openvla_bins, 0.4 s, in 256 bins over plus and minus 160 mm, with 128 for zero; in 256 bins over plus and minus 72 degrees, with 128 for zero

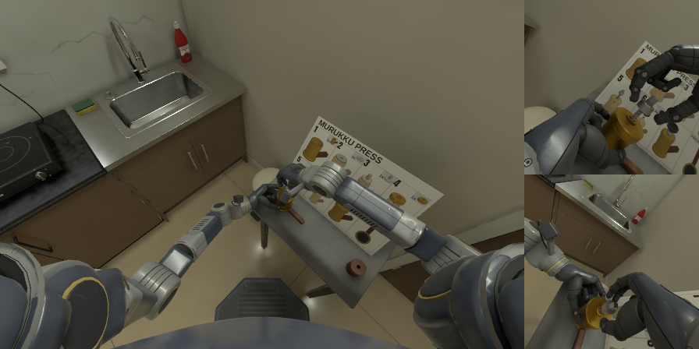R 87 48 715, 1 54 84, -50 -72 47, 36, tips 15 21 124, 24 72 125, 6 72 125, -10 41 65, -21 38 58. L 80 93 791, 95 28 12, -17 83 -53, 34, tips 16 -13 125, 15 -79 125, 6 -45 63, -10 -43 56, -22 -42 51. Base. Head 0 57. Camera 763, 0 -54 -84

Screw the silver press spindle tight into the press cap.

130 128 128 128 93 74 95 128 128 128 128 128 128 128 128 128 128 127 129 127 129 129 128 128 128 128 128 128 50 128 128 128 128 128 128 128 128 128 128 128 128 128 128 128 128 128 128 128 128
